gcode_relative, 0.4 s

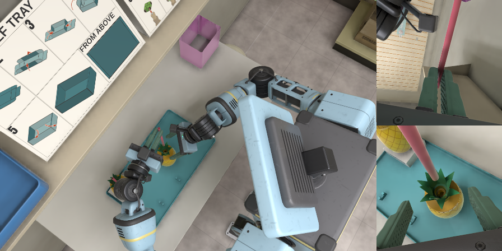R 488 76 177, 45 45 -78, 70 -71 0, 76. L 506 104 393, 18 -98 -11, 98 18 1, 6. Base. Camera 210 336 1495, 19 -26 -94, -83 -56 -2

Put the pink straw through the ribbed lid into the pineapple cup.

T2 G91 G1 X-1.8 Y0.3 Z-37.1 A0.0 B0.0 C0.0 S5.8
